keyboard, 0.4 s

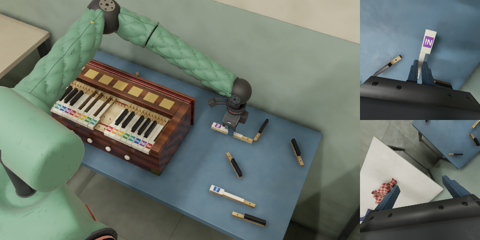R 556 806 615, -1 100 0, -40 0 92, 110. L 203 1178 956, 0 100 0, 45 0 89, 11. Camera 1243, 1 76 65, 100 -1 0

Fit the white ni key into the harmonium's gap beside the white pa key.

L> a24 r85 q5 x11
